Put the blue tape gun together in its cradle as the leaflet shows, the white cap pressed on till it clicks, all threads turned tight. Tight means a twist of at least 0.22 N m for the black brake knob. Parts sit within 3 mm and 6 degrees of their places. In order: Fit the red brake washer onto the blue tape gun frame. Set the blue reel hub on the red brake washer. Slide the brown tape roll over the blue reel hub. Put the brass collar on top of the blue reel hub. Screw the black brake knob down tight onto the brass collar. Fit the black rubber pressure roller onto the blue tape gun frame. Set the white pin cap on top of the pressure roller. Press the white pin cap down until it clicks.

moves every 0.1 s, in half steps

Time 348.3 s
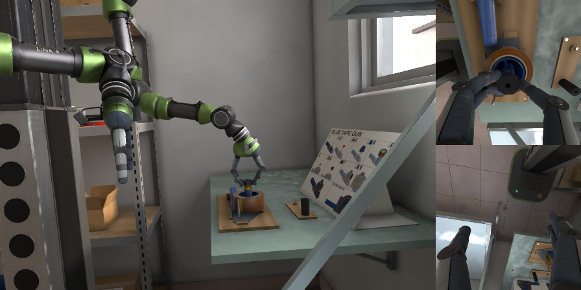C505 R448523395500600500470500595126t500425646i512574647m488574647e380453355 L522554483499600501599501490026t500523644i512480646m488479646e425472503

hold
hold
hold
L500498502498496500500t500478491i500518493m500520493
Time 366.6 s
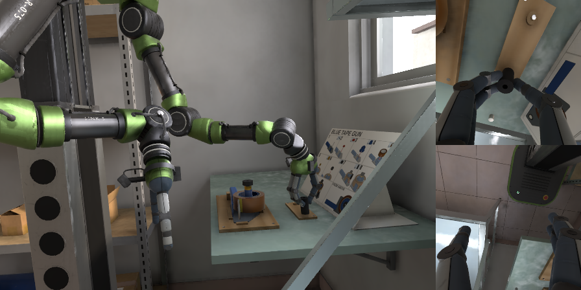C505 R467557396500600500470500595126t500425646i512574647m488574647e398487356 L566568469500600499595500532016t500515645i512482646m488482646e469500493

L464444494
L435442488
L406446481
L386452477
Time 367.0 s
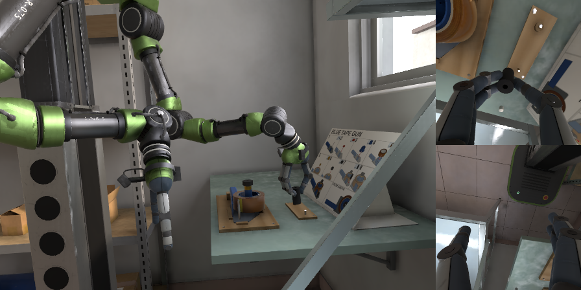C505 R467557396500600500470500595126t500425646i512574647m488574647e398487356 L557559467500600499595500532016t500515645i512482646m488482646e461503495

L376458476
L374464476
L372468476
L372474476
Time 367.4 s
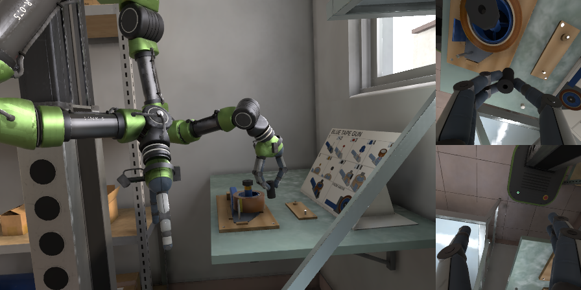C505 R467557396500600500470500595126t500425646i512574647m488574647e398487356 L536552463501600500595499532016t500515645i512482646m488482646e445506501

L376478476502502502500
L392486478
L420494484
L449500489500500500500
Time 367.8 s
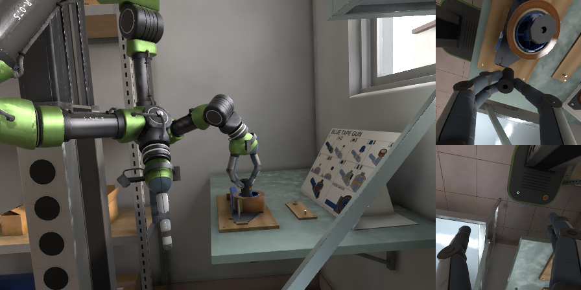C505 R467557396500600500470500595126t500425646i512574647m488574647e398487356 L517549459500600500595499531016t500515645i512482646m488482646e434506508

L472502496
L486502497
hold
L498500500500500502500
